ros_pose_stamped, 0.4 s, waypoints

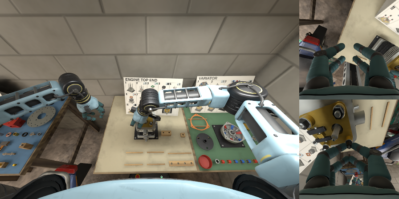R 372 72 1025, 7 33 -94, -97 23 0, 7, tips 18 -12 130, 19 12 130, -19 6 128, -19 -5 128. L 398 286 1051, -1 0 -100, 43 -90 0, 19, tips 19 18 131, 19 -17 131, -19 -17 131, -19 17 131. Base. Head 0 52. Camera 129 2 1526, 62 0 -79, 0 -100 0
right_pose: {position: {x: 0.3721, y: 0.0721, z: 1.0247}, orientation: {x: -0.612, y: 0.772, z: 0.107, w: 0.132}}
right_gripper: {position: 0.0075}
right_thumb: {thumb_x: 0.0181, thumb_y: -0.0116, thumb_z: 0.1299}
right_index: {index_x: 0.0186, index_y: 0.0120, index_z: 0.1303}
right_middle: {middle_x: -0.0186, middle_y: 0.0058, middle_z: 0.1280}
right_ring: {ring_x: -0.0186, ring_y: -0.0055, ring_z: 0.1281}
left_pose: {position: {x: 0.3978, y: 0.2864, z: 1.0512}, orientation: {x: 0.975, y: 0.220, z: -0.003, w: 0.000}}
left_gripper: {position: 0.0192}
left_thumb: {thumb_x: 0.0185, thumb_y: 0.0179, thumb_z: 0.1311}
left_index: {index_x: 0.0186, index_y: -0.0175, index_z: 0.1308}
left_middle: {middle_x: -0.0186, middle_y: -0.0175, middle_z: 0.1308}
left_ring: {ring_x: -0.0186, ring_y: 0.0171, ring_z: 0.1310}
base: {forward: 0.0000, left: 0.0000, turn_left: 0.000}
head: {pan: -0.001, tilt: 0.901}

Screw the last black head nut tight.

right_pose: {position: {x: 0.3783, y: 0.0694, z: 1.0251}, orientation: {x: -0.433, y: 0.885, z: 0.078, w: 0.154}}
right_gripper: {position: 0.0000}
right_thumb: {thumb_x: 0.0181, thumb_y: -0.0107, thumb_z: 0.1294}
right_index: {index_x: 0.0186, index_y: 0.0100, index_z: 0.1293}
right_middle: {middle_x: -0.0186, middle_y: 0.0048, middle_z: 0.1275}
right_ring: {ring_x: -0.0186, ring_y: -0.0045, ring_z: 0.1276}
left_pose: {position: {x: 0.3980, y: 0.2863, z: 1.0512}, orientation: {x: 0.975, y: 0.220, z: -0.003, w: 0.000}}
left_gripper: {position: 0.0196}
left_thumb: {thumb_x: 0.0185, thumb_y: 0.0186, thumb_z: 0.1312}
left_index: {index_x: 0.0186, index_y: -0.0178, index_z: 0.1307}
left_middle: {middle_x: -0.0186, middle_y: -0.0178, middle_z: 0.1309}
left_ring: {ring_x: -0.0186, ring_y: 0.0174, ring_z: 0.1311}
base: {forward: 0.0002, left: 0.0000, turn_left: 0.000}
